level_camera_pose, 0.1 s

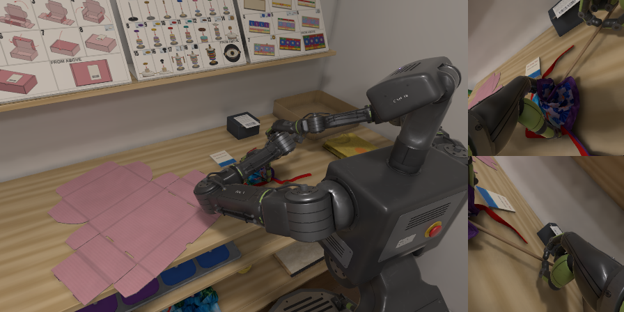R 187 676 1103, -27 91 32, -81 -40 43, 0, tips 19 37 106, 22 52 108, 7 45 63, -10 42 56, -22 42 51. L 106 701 902, -2 100 3, 72 4 -69, 96, tips 16 8 123, 21 -106 124, 4 -106 125, -12 -107 122, -28 -104 102. Base. Camera 1466, 1 57 82, 100 -2 0
R547669526473591532419460543000t500500500i500500500m500500500r500500500l500500500 L527675475498600503572504431096t500500500i500500500m500500500r500500500l500500500 B500500500

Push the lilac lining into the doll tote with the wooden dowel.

R547669525t502508496i499493496 L526676475497600503572504431096t500499500r500499500l500500499
